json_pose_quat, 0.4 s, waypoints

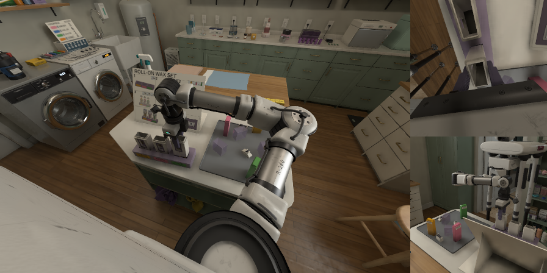R 552 264 131, 0 0 -100, 99 12 0, 38. Base. Camera 244 29 564, 63 24 -74, 36 -93 0
{"arm": {"position": [0.552, 0.264, 0.131], "rotation": [0.001, 0.662, 0.750, 0.001], "gripper": 0.038}, "base": [0.000, 0.000, 0.000]}

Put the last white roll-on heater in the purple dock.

{"arm": {"position": [0.551, 0.264, 0.110], "rotation": [0.002, 0.667, 0.745, -0.002], "gripper": 0.026}, "base": [-0.001, 0.000, 0.000]}
